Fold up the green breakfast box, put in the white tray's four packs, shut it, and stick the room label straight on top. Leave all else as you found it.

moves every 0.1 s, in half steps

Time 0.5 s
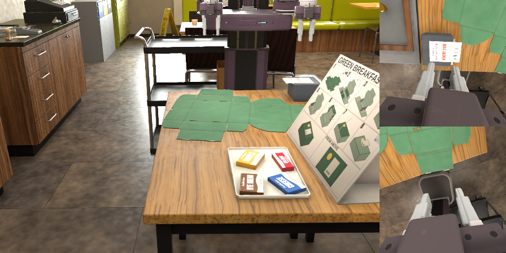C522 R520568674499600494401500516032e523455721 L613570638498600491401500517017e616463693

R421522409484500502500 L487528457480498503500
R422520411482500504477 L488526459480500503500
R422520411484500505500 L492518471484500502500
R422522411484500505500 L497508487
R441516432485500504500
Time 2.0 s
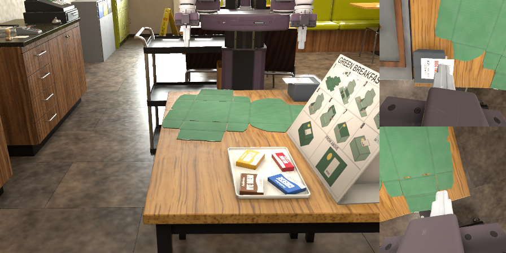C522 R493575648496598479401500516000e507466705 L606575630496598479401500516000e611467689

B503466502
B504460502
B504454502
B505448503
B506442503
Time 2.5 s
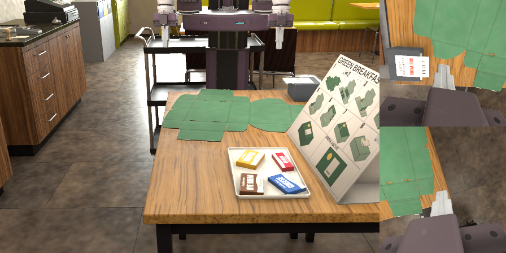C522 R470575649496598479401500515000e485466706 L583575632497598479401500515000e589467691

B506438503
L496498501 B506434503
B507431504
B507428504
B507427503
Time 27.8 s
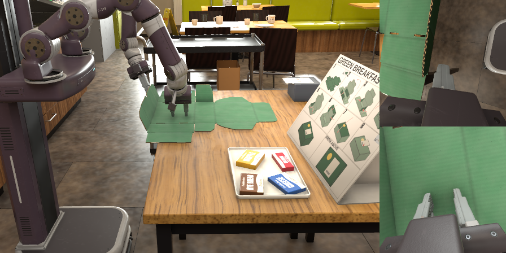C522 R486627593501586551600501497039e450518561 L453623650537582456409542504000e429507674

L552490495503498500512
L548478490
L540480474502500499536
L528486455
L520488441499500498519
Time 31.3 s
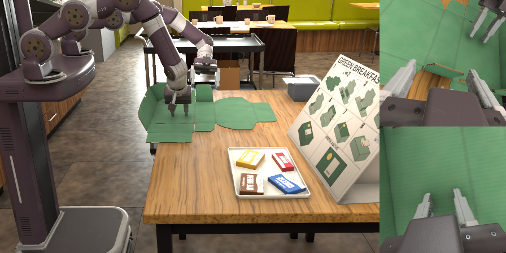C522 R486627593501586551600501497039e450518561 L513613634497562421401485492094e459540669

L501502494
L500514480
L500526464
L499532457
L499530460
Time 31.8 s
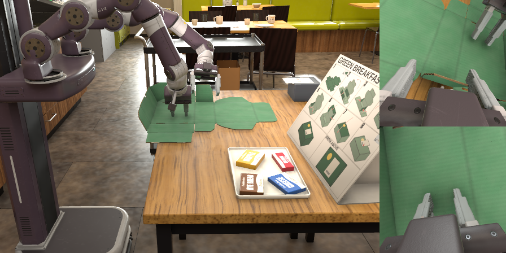C522 R486627593501586551600501497039e450518561 L513619627497562421401485493094e460543666

L489522470
L482508484497500500500
L478482492491498502500
L476458496484498502500
L472448497480500503500
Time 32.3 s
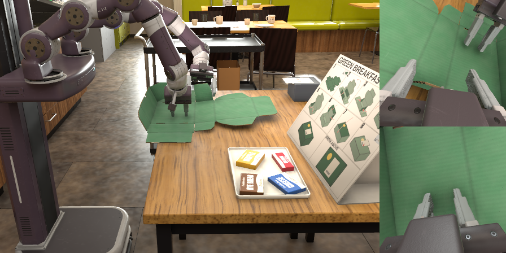C522 R486627593501586551600501497039e450518561 L508615624497555417402484493094e459539665

L465452497478500504500
L458458498477500503500
L452462497477500503500
L446470496477500506500
L444478496479500506500
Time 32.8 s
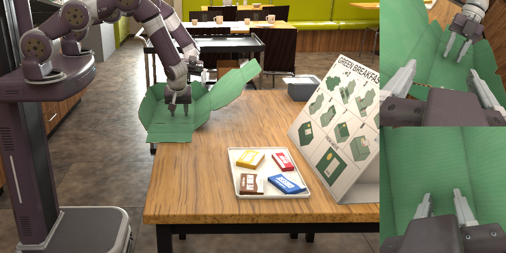C522 R486627593501586551600501497039e450518561 L497605623497537407402481495094e456531669

L441488496482502504500
L441498496487502505500
L441506496
L445514498497502502500
L460518498498506491500
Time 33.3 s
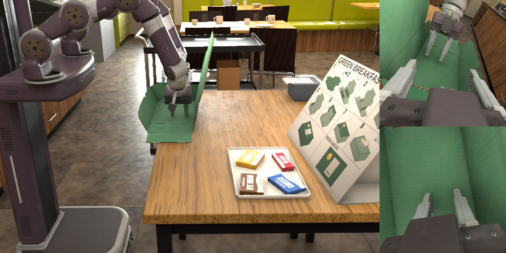C522 R486627593501586551600501497039e450518561 L483605623497529404402481497094e454528671

L479520499499508483500
L492520499501508482500
L499518496500508484492
L508518494500506487500
L512520493500506487483
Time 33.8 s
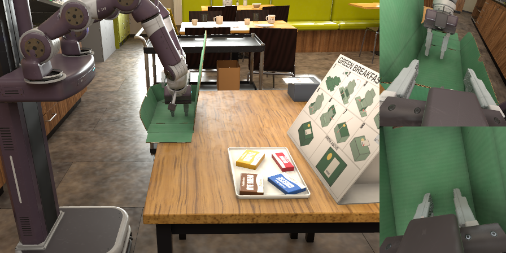C522 R486627593501586551600501497039e450518561 L482608623497529404400498503072e454530672

L509526493
L507526492502502499490
L505526493
hold
L503520498
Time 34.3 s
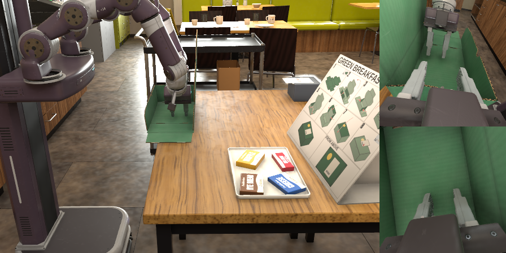C522 R486627593502586551600500497039e450519561 L483609622496529404400502505057e455532671

hold
hold
R489490476 L504522499501498494500
R480464449504500499484 L506526498500498487497
R489458425518500496500 L503526498501500492500
R495476410529500498486
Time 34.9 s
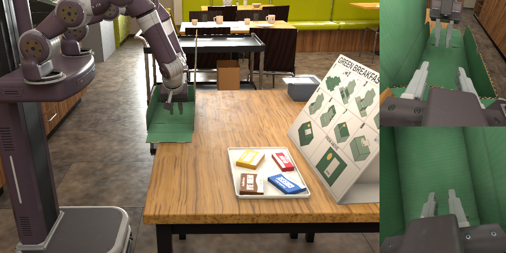C522 R483622584502583555600499497023e448514553 L484610622498529404401510505051e455532671

R500490403534500498500
R503494401536500500491
R513494403530500499500
R526496406523502500500
R542500411513502500500
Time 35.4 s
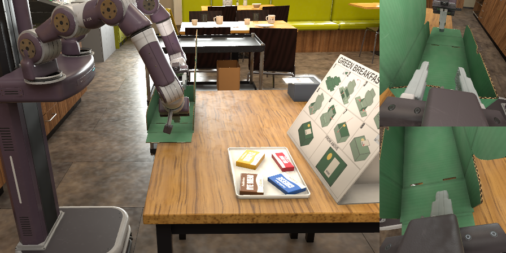C522 R485620558503565576600500496000e448525529 L484610622498529404401510505051e455532671

R555504418504500499500
R573504440
R584504467
R577504508 L501522502500498503500
R562504543
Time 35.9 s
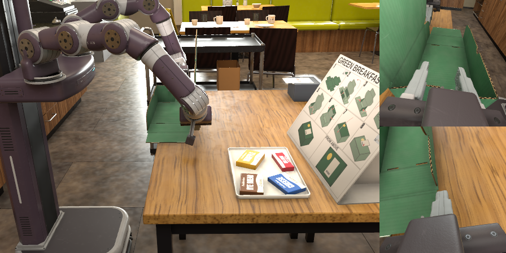C522 R503621546503563577600500497000e451544524 L484610622498529404401510505051e455532671

R532504569
R501504576
R473502547
R459500512500504497500
R453500499501508494500
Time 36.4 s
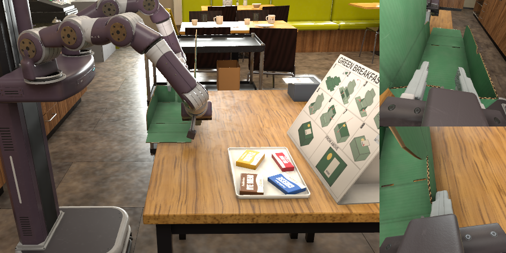C522 R501622558505563577600499495000e452538530 L484610622498529404401510505051e455532671

R452500504499508493500
R454500516498508494500
R456500522497510492500
R462500530495514491500
R469500535495516487500
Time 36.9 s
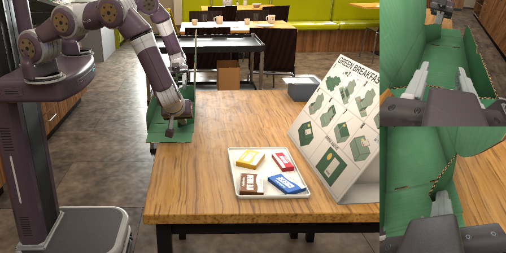C522 R489622562518564575598490484000e447525530 L484610622498529404401510505051e455532671

R476500541492518483500
R486500547491520482500
R494500551490522480500
R501500550490522480500
R511502550490522480500
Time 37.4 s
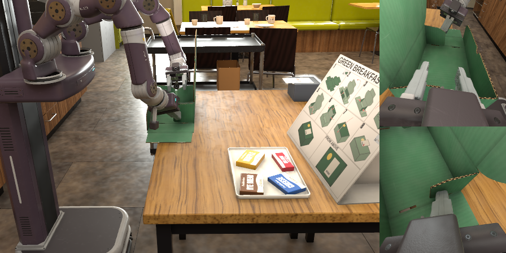C522 R486621573543564563590471468000e445517540 L484610622498529404401510505051e455532671

R521500550490520480500
R529500546487518480500
R536500543485518481500
R546500535486516483500
R547498527490512485500
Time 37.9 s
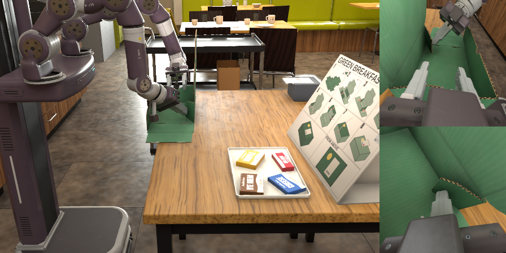C522 R493622584563562547577452458000e445518557 L484610622498529404401510505051e455532671

R534498517495506491500
hold
hold
hold
R473486478505496506500
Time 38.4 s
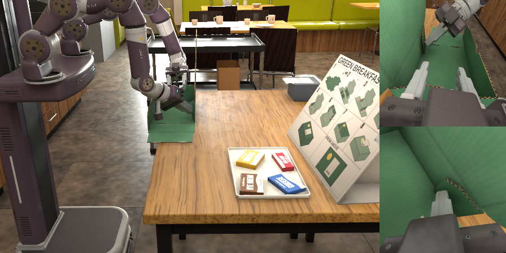C522 R496621586567560544574448458000e445519560 L484610622499529404401510504051e455532671

R441472454509490511500
R433466438511486514500
R441464434511484517500e473454417 Le503516500
R443462433504482522500
R439464441495482527500
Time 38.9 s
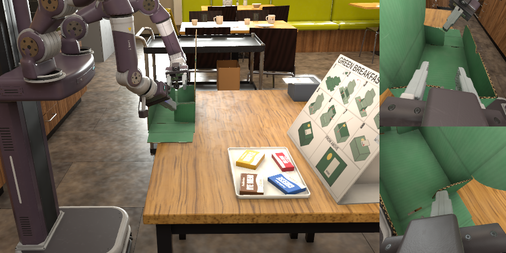C522 R480612571553564555585462463000e438507542 L484610622498529404401510505051e455533671

R424468458480478536500
R412470472468474543500
R407484472465474546500
R410502466471474543500 L501520502
R428530470480478536500
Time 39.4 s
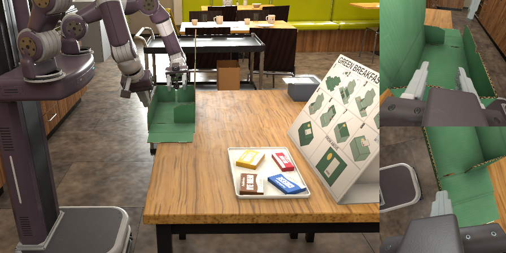C522 R457606561515588545599489489000e426491542 L483610622498529404401510505051e455533671

R454554480488484527500
R485568497495492517500
R511570504
R536544500
R553516496497500500512
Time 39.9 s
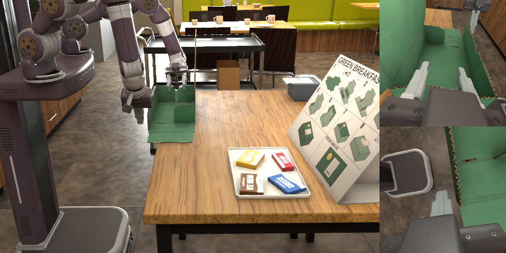C522 R454621559500591542600501497000e437502540 L483610622498529404401510505051e455532671

R556502507
R547500524500500500530
R536500543
R527500557500500500519
R516498566
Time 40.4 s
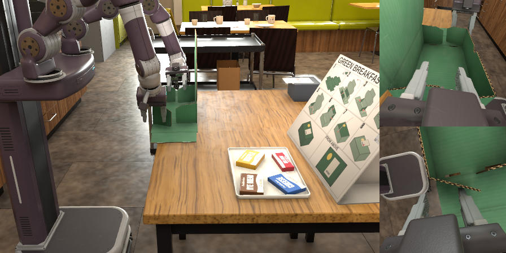C522 R465622567499591541600502497060e441504547 L484610622499529404401510504051e455532671

R507498568502500499497
R496500566
R488500565502500499476
R482498555
R475500540500500500472
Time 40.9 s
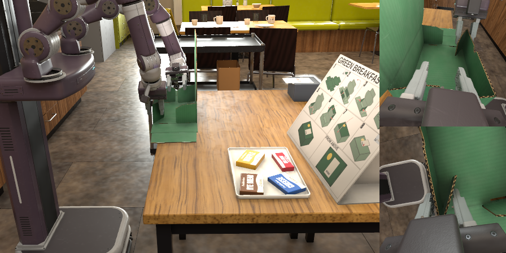C522 R463621583500591541600501496036e441503559 L484610622498529404401510504051e455533671

R484500522
hold
hold
R501500502501498502522
R511496489
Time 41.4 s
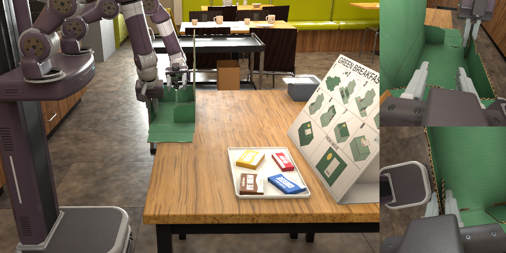C522 R461621585501591541600501496012e440502561 L483610622498529404401509505052e455533671

R523490471500498500538
R525484450
R521480433500502500500
R508472413501506502500
R495468400505512506488
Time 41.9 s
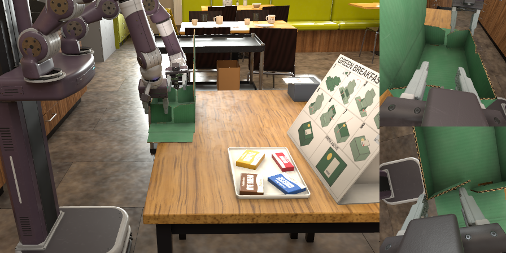C522 R466616571501591542600502495059e438500550 L483610622498529404401510505051e455533671

R490480409512534516500
R492498425521556524482
R495510438526568530500
R496512442529572533489
R497514444529574533500
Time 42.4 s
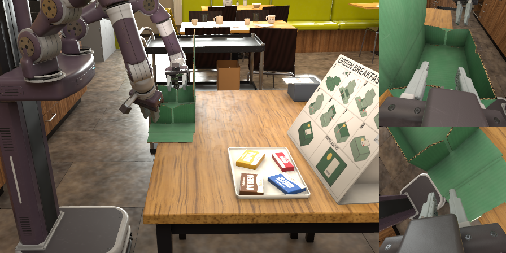C522 R464615552505583555587523457025e436504530 L483610622498529404401510505051e455533671

R497514444530574532489
R498514443530574532500
R499514440527574532492
R499516440527572532500
R500522442526568530495
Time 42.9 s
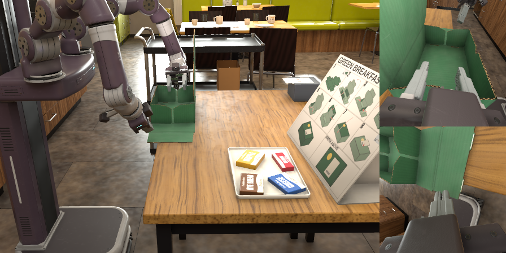C522 R463619535527569567525562426002e430513511 L484610622498529404401510505051e455533671

R501550446519550521500
R501574453510530513500
R501556472504514505500
hold
R501502502497500500500
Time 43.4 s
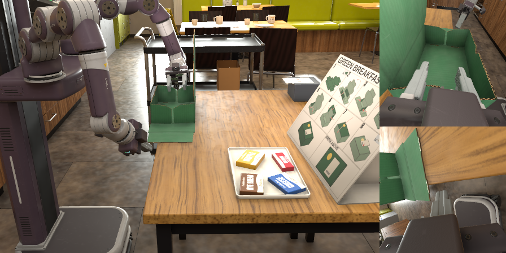C522 R463630525537566566498571430000e428526501 L484610622498529404401509505051e455533671

hold
R502504506
R504520518
R503538533
R504536550
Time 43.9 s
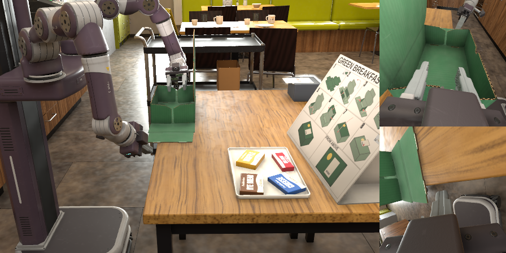C522 R463634528537566566498571430000e430529502 L483610622498529404401509505051e455533671

R504518553
R501494537
R501472514499502498500
R503446508500504497500
R501424512501506494500
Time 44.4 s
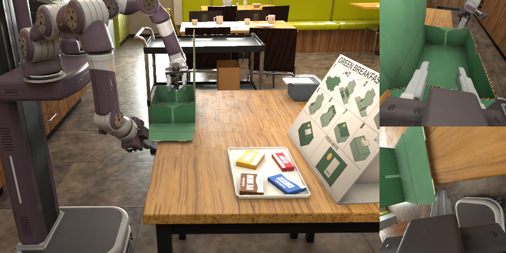C522 R463631536539566564498571429000e432525506 L483610622498529404401509505052e455533671

R502416522499506493500
R503416530499506493500
R506420541502506493500
R514426547501508492516
R534442547497506492500
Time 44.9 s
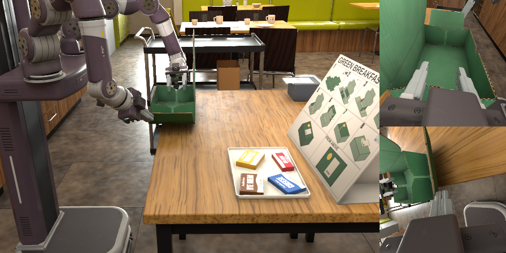C522 R464610543548564561497570429014e426505517 L483610622498529404401509504052e455533671

R555456548492506493514
R568466548485506494500
R573470547482506494512
R571476548479504493500
R572482550479504493513
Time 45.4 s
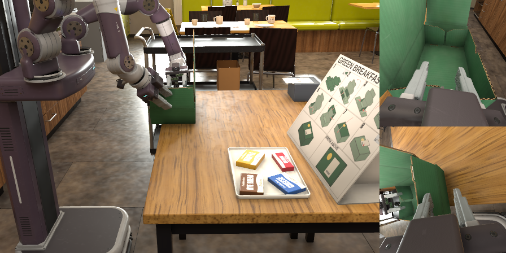C522 R480601555554569549497560420040e429496536 L484610622499529404401509504052e455533671

R568490551475506491500
R559494550469508486518
R537500544460510481500
R514506537453510479500
R499508521466508486500
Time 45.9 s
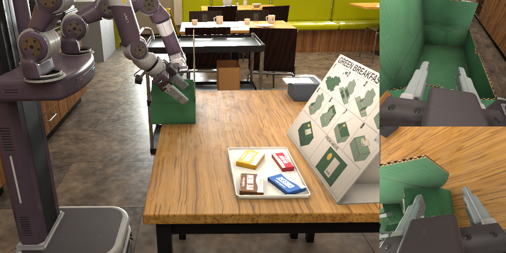C522 R493600567566572523497532405071e430494555 L484610622499529404401509504052e455533671

hold
R500504500496500501500
R500506500
hold
hold
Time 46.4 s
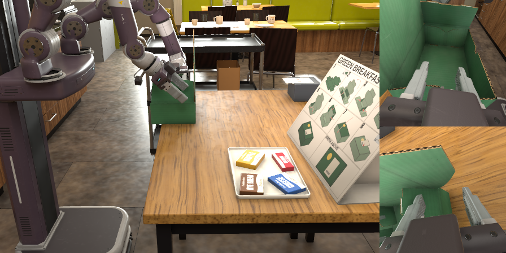C522 R492600568568571517496526404071e429494558 L484610622499529404401509504052e455533671

R501508504491498502500
R503514510481498502523
R505524519470498501500
R504532528463498501500
R501540527470500503500
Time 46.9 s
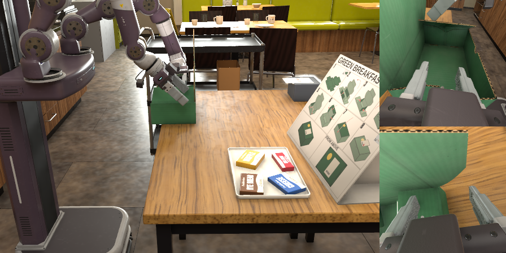C522 R493604571568573504497508400093e431497566 L484610622498529404401509504052e455533671

R500546523482500504494
R501552512494500505500
R500556503499500511496
R500556500499498518500
R500552500499498524472
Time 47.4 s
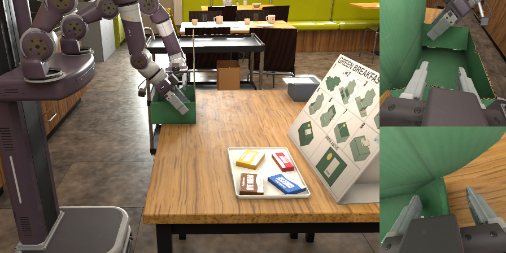C522 R493616574563578498497500400083e438505571 L483610622499529404400509504052e455533671

R499540496497500525500
R497526492493500521484
R498518491490500513500
R500512490487500505490
R500508490488500501500
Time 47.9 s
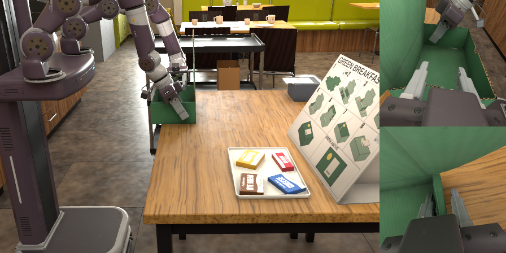C522 R492623573550586493497493400030e441508572 L483610622499529404400509504052e455532671

R499504493493500501470
R499504493496502501500
R501502494
R501500494500500500500
R502500496506500501500
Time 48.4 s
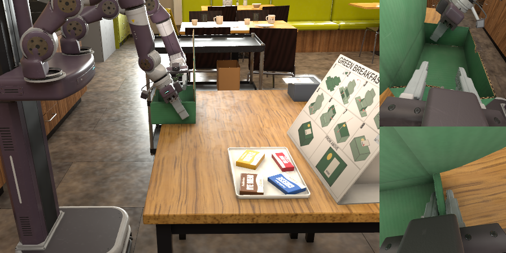C522 R492623573551586493497493400014e441508572 L484610622499529404400509504053e455532671

R502498496508500501500
R501498494508500501500
R501500492500502500500
R501500492496502501500
R501500492493500501500
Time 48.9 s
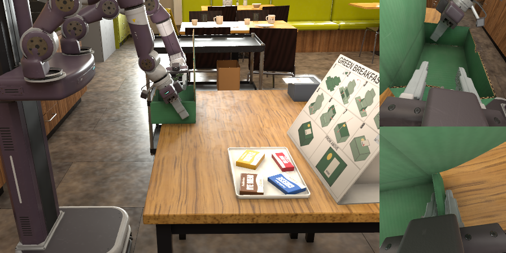C522 R492623573550586497497498400013e441507570 L484610622499529404400509504052e455532671

hold
hold
R501502492496502501508
R501506492
R501512492
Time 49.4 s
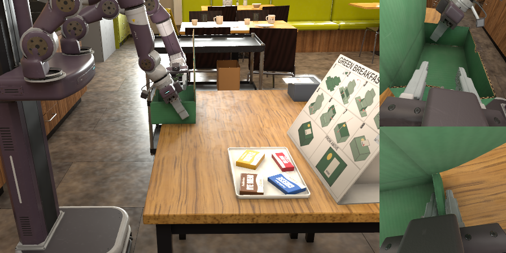C522 R492623573550586495497496400014e441508571 L484610622499529404400509504052e455532671

R501514494500500500508
R501520494
R501522494
R501522494
R502522493
